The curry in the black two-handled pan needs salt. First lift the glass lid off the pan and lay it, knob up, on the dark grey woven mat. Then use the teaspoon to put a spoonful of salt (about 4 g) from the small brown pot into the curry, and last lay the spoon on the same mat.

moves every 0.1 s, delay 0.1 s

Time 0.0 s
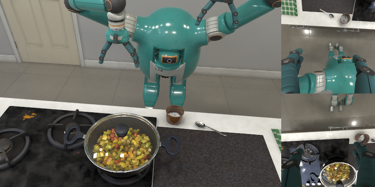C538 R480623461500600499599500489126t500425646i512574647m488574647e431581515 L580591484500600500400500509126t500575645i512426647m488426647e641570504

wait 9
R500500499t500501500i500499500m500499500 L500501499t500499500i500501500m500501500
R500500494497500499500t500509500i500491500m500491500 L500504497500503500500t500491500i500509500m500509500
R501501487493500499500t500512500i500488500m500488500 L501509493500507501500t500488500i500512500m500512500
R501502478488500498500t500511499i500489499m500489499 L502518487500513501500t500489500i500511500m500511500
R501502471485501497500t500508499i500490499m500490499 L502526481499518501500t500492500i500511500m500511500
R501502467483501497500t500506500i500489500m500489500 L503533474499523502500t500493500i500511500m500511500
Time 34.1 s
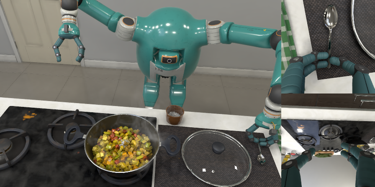C538 R424628475499577436600500498066t500458646i512541647m488541646e414598584 L625688411496599486404500527002t500512630i512492631m488492630e653612486

Lt500515500i500483500m500483500
Lt500509500
hold
L500499500
L500493500
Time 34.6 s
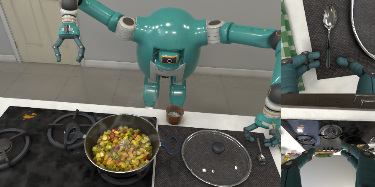C538 R424628475499577436600500498066t500458646i512541647m488541646e414598584 L625688411496599487404500527038t500529630i512473631m488473631e653612486

L500486500e499493501
L501477502e501488505
L502469505
L503461510
L505458515
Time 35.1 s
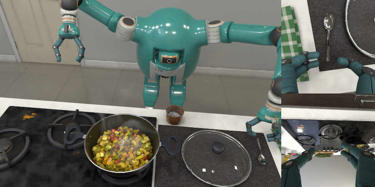C538 R424627475499577436600500498066t500458646i512541647m488541646e414598584 L626678411496599486404500527040t500529630i512472631m488472631e654607488

L506456518
L506457520
L506460520
L505464517
L503473512
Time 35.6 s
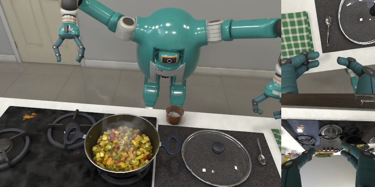C538 R424628475499577436600500498066t500458646i512541647m488541646e414598584 L628656421496599486404500527040t500529630i512472631m488472631e660601498

L502483507
L501493503
L501498501e499496501
hold
hold
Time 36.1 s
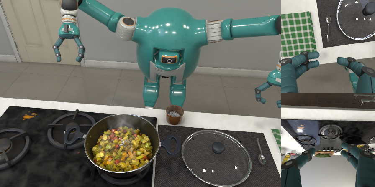C538 R424628475499577436600500498066t500458646i512541647m488541646e414598584 L629648425495599487404499527040t500529630i512472631m488472631e661599501

hold
hold
hold
hold
hold
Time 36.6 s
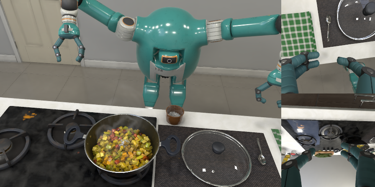C538 R424628475499577436600500498066t500458646i512541647m488541646e414598584 L629648425496599487404499527040t500529630i512472631m488472631e661598501

hold
hold
hold
hold
hold
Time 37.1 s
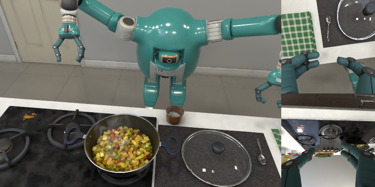C538 R424628475499577436600500498066t500458646i512541647m488541646e414598584 L629648425496599487404499527040t500529630i512472631m488472631e661598501

hold
hold
hold
hold
hold
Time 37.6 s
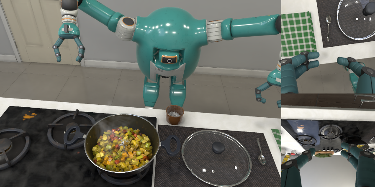C538 R424628475499577436600500498066t500458646i512541647m488541646e414598584 L629648425496599487404499527040t500529630i512472631m488472631e661598501

done
